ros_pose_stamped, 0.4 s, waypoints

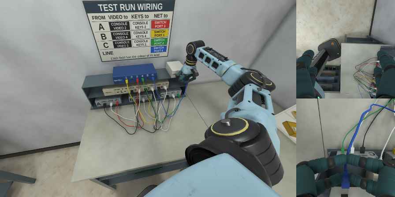R 425 -598 218, 3 -2 -100, 44 90 -1, 0, tips 19 -4 109, 19 7 109, -19 12 107, -19 -12 107. L 500 277 574, 0 0 -100, 91 -43 0, 112, tips 19 66 131, 19 -66 131, -19 -66 131, -19 66 131. Base. Head -38 45. Camera 117 -52 646, 56 -44 -71, -62 -79 0
right_pose: {position: {x: 0.4250, y: -0.5976, z: 0.2176}, orientation: {x: 0.224, y: 0.974, z: -0.007, w: 0.016}}
right_gripper: {position: 0.0000}
right_thumb: {thumb_x: 0.0186, thumb_y: -0.0040, thumb_z: 0.1088}
right_index: {index_x: 0.0186, index_y: 0.0072, index_z: 0.1088}
right_middle: {middle_x: -0.0186, middle_y: 0.0117, middle_z: 0.1074}
right_ring: {ring_x: -0.0186, ring_y: -0.0118, ring_z: 0.1073}
left_pose: {position: {x: 0.4998, y: 0.2766, z: 0.5743}, orientation: {x: 0.844, y: 0.536, z: -0.001, w: 0.001}}
left_gripper: {position: 0.1117}
left_thumb: {thumb_x: 0.0186, thumb_y: 0.0661, thumb_z: 0.1311}
left_index: {index_x: 0.0186, index_y: -0.0661, index_z: 0.1310}
left_middle: {middle_x: -0.0186, middle_y: -0.0661, middle_z: 0.1310}
left_ring: {ring_x: -0.0186, ring_y: 0.0661, ring_z: 0.1310}
base: {forward: 0.0000, left: 0.0000, turn_left: 0.000}
head: {pan: -0.664, tilt: 0.785}

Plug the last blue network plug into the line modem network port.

right_pose: {position: {x: 0.4250, y: -0.5979, z: 0.2175}, orientation: {x: 0.224, y: 0.974, z: -0.007, w: 0.016}}
right_gripper: {position: 0.0006}
right_thumb: {thumb_x: 0.0186, thumb_y: 0.0081, thumb_z: 0.0981}
right_index: {index_x: 0.0186, index_y: -0.0114, index_z: 0.0921}
right_middle: {middle_x: -0.0186, middle_y: -0.0045, middle_z: 0.0935}
right_ring: {ring_x: -0.0186, ring_y: 0.0044, ring_z: 0.0935}
left_pose: {position: {x: 0.5002, y: 0.2764, z: 0.5742}, orientation: {x: 0.844, y: 0.536, z: -0.002, w: 0.001}}
